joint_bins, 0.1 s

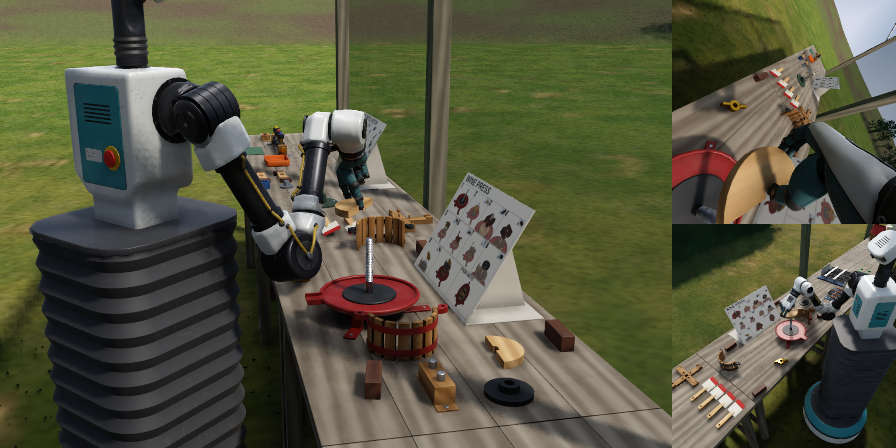R joints 16 18 135 37 -106 -33, 431 -231 262, 25 -19 -95, 61 79 0, 44, tips 16 17 124, 24 76 126, 6 76 125, -10 43 56, -22 42 51. Torso joints 438. Base. Camera -934 -1196 684, 77 58 -28, 60 -80 -1

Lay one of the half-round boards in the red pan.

128 128 128 128 128 128 77 128 128 128 128 128 128 128 128 128 128 128 128 128 128 128 128 121 119 130
